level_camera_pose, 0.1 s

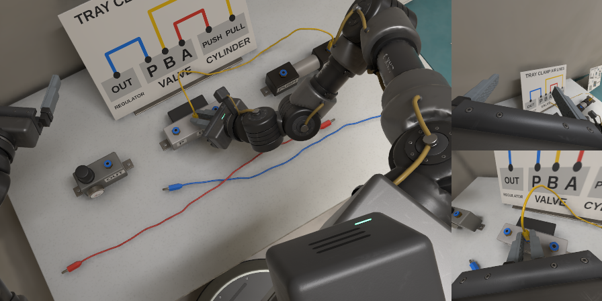R -68 1043 448, -68 62 39, 50 0 87, 13. L -351 722 378, 6 27 96, 100 1 -7, 110. Camera 1119, 0 94 33, 100 0 0
R483761362432562539550500587013 L412681344506527596600501493110

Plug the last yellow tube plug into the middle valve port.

R483762362432562539550501587031
